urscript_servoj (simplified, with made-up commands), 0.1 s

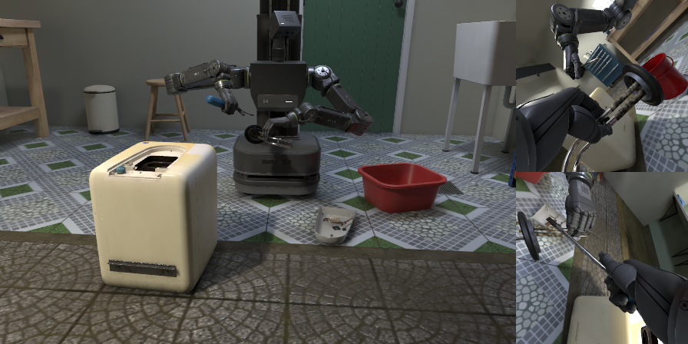R joints 82 59 -68 118 79 -78 2, 489 -202 464, 8 -26 -96, 63 76 -16, 0, tips 53 82 66, 19 38 46, 5 26 54, -9 24 52, -24 36 63. L joints 45 36 -56 114 73 -39 -20, 459 -43 380, 20 -49 -85, -18 83 -52, 2, tips 12 -29 104, 17 -44 104, 4 -43 105, -11 -40 102, -24 -46 92. Torso joints 128. Base. Camera 2111 3 779, -95 -5 -31, -5 100 0
right: servoj([1.4300, 1.0355, -1.1824, 2.0593, 1.3761, -1.3692, 0.0329])
right: rq_move(255)
right: set_thumb([0.053, 0.082, 0.066])
right: set_index([0.019, 0.038, 0.046])
right: set_middle([0.005, 0.026, 0.054])
right: set_ring([-0.009, 0.024, 0.052])
right: set_little([-0.024, 0.036, 0.063])
left: servoj([0.7880, 0.6218, -0.9835, 1.9977, 1.2791, -0.6792, -0.3510])
left: rq_move(250)
left: set_thumb([0.012, -0.029, 0.104])
left: set_index([0.017, -0.044, 0.104])
left: set_middle([0.004, -0.043, 0.105])
left: set_ring([-0.011, -0.040, 0.102])
left: set_little([-0.024, -0.046, 0.092])
set_torso([0.128])
set_base([0.000, 0.000, 0.0000])

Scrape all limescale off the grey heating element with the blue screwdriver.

right: servoj([1.4216, 1.0399, -1.1852, 2.0647, 1.3677, -1.3612, 0.0338])
right: set_thumb([0.054, 0.081, 0.067])
right: set_index([0.019, 0.041, 0.046])
right: set_middle([0.004, 0.028, 0.049])
right: set_ring([-0.010, 0.025, 0.049])
right: set_little([-0.024, 0.036, 0.060])
left: servoj([0.7814, 0.6207, -0.9854, 1.9939, 1.2809, -0.6744, -0.3563])
left: rq_move(255)
left: set_thumb([0.013, -0.071, 0.077])
left: set_index([0.016, -0.028, 0.097])
left: set_middle([0.004, -0.025, 0.092])
left: set_ring([-0.010, -0.038, 0.101])
left: set_little([-0.022, -0.042, 0.091])
set_torso([0.102])
set_base([0.000, 0.000, 0.0002])
